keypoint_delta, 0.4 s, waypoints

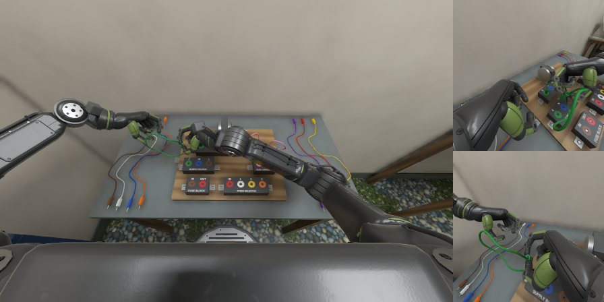R -155 436 309, -74 64 -17, -23 0 97, 0, tips 16 35 106, 26 55 108, 6 45 62, -10 43 56, -22 42 51. L -247 431 348, 54 81 -25, -43 0 -91, 12, tips 17 -28 106, 18 -66 108, 6 -44 74, -10 -40 66, -21 -39 59. Base. Head 0 56. Camera 582, 0 83 56, 100 0 0

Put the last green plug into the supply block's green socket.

R502554491495494499495494499t503512494i494491494m500500499r500500500l501500500 L500500500498499496502499505t500500501i500501500m500500500r500500500l501500499 B500500500 E500499
